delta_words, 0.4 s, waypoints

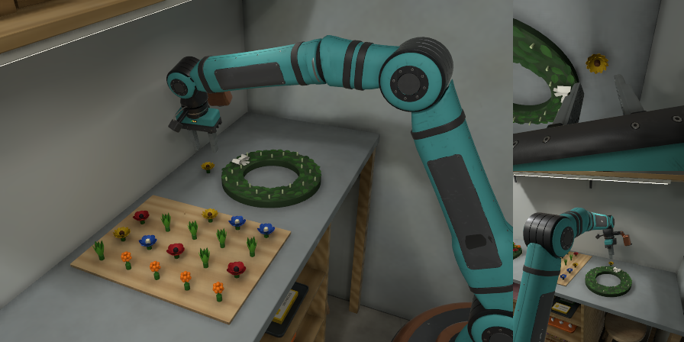R -166 606 1180, 9 97 22, -93 0 36, 46. Camera 692, -2 51 86, 100 4 0

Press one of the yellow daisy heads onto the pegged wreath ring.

R right 1 down 12 away 5 tipnear 13 ccw 1 tipleft 5
